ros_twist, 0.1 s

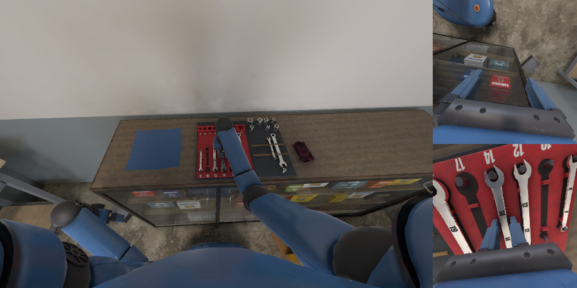R 573 -58 1029, 0 0 -100, 1 100 0, 25. L 278 449 1003, 12 0 -99, 0 100 0, 94. Base. Camera 105 -3 1743, 60 -3 -80, -5 -100 0

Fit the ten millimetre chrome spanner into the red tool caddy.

right_twist: {linear: {x: 0.002, y: 0.000, z: 0.065}, angular: {x: 0.00, y: 0.00, z: 0.00}}
right_gripper: {position: 0.025}
left_twist: {linear: {x: 0.000, y: 0.000, z: 0.000}, angular: {x: 0.00, y: 0.00, z: 0.00}}
left_gripper: {position: 0.094}
cmd_vel: {linear: {x: 0.000, y: 0.000}, angular: {z: 0.00}}
